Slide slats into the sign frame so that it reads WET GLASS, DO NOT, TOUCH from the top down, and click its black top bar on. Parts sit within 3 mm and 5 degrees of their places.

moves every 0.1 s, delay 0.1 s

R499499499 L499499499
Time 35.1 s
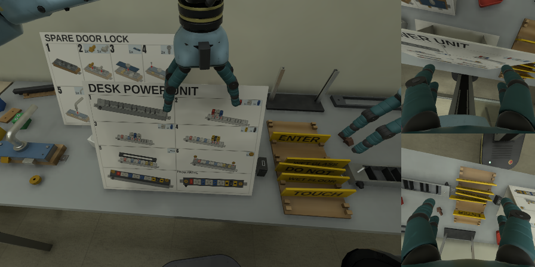C552 R586570304500600500401500488111t519434631i519566631m481566631r481434631e607506231 L499562322500600500599500512112t519566631i519434631m481434631r481566631e431519289 E493552

R499496499 L499497499
R499490499e500491501 L499490499e501491500
R499481499e500482500 L499481498e501482500
R499472498e500475500 L499473498e501475500
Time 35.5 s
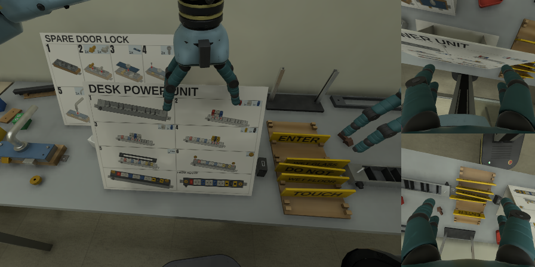C552 R586570304500600500401500488111t519434631i519566631m481566631r481434631e607507231 L499561322500600500599500512112t519566631i519434631m481434631r481566631e431520289 E493552

R499469498e500474500 L499470498e501473500
R499470498e500474501 L499470499e501474500
R499473499e500474501 L499472499e501474500
R499477499e500475502 L499477499e500476501
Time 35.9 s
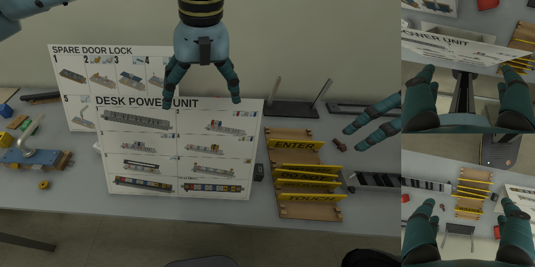C552 R586569304500600500401500488111t519434631i519566631m481566631r481434631e607507231 L499560322500600500599500512112t519566631i519434631m481434631r481566631e431520289 E493552

R499483499e501477502 L499484499e499479501
hold
hold
hold
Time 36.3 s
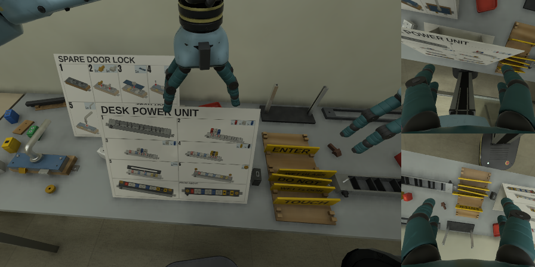C552 R586571304500600500401500488111t519434631i519566631m481566631r481434631e607506231 L499562322500600500599500512112t519566631i519434631m481434631r481566631e431519289 E493552

hold
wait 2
B500497502
B499491505
B497483508
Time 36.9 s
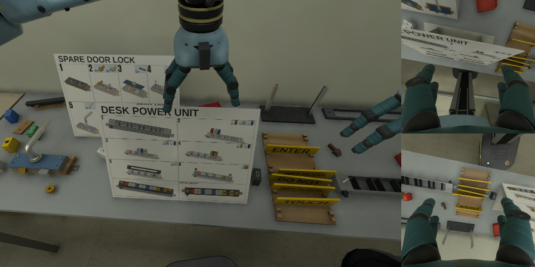C552 R586570304500600500401500488111t519434631i519566631m481566631r481434631e607506231 L499562322500600500599500512112t519566631i519434631m481434631r481566631e431519289 E493552

B496476511
B496470515
B495464518
B494458521
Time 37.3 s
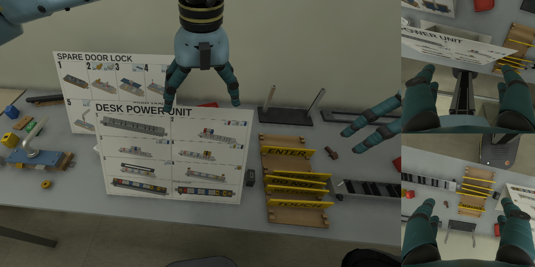C552 R586570304500600500401500488111t519434631i519566631m481566631r481434631e607506231 L499562322500600500599500512112t519566631i519434631m481434631r481566631e431519289 E493552

B493452524
B493447526
B493444528
B493441530
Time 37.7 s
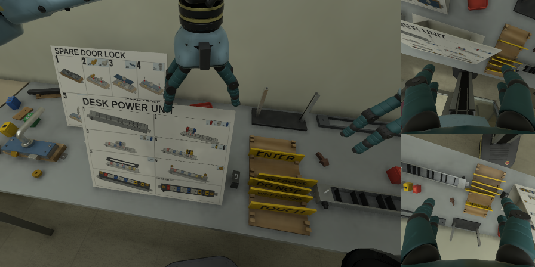C552 R586570304500600500401500488111t519434631i519566631m481566631r481434631e608506231 L499562322500600500599500512112t519566631i519434631m481434631r481566631e432519289 E493552

B492438531
B492437531
B492437532
L499499498 B492437532
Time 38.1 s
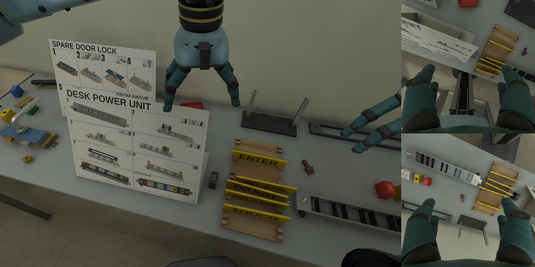C552 R586570304500600500401500488111t519434631i519566631m481566631r481434631e607506231 L499562322500600500599500512112t519566631i519434631m481434631r481566631e431519289 E493552

B492437531
B492439530
B492442529
B493446527
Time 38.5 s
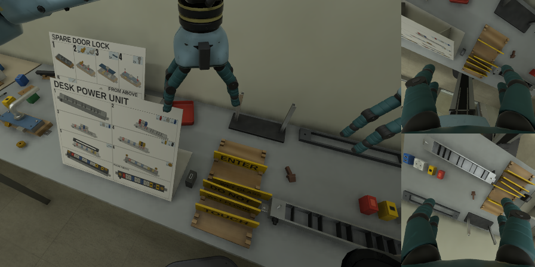C552 R586570304500600500401500488111t519434631i519566631m481566631r481434631e607506231 L499562322500600500599500512112t519566631i519434631m481434631r481566631e431519289 E493552

B494450525
R498499499 B494455523
B494460520
B495466517
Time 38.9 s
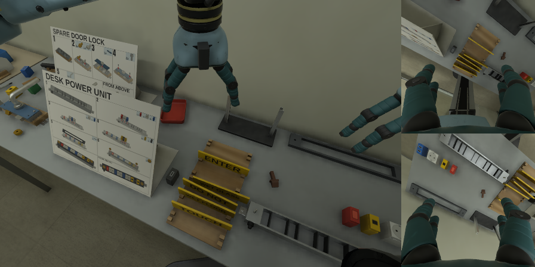C552 R585570304500600500401500488111t519434631i519566631m481566631r481434631e606506231 L499562322500600500599500512112t519566631i519434631m481434631r481566631e430519289 E493552

B496472513
B497480510
B498487507
hold
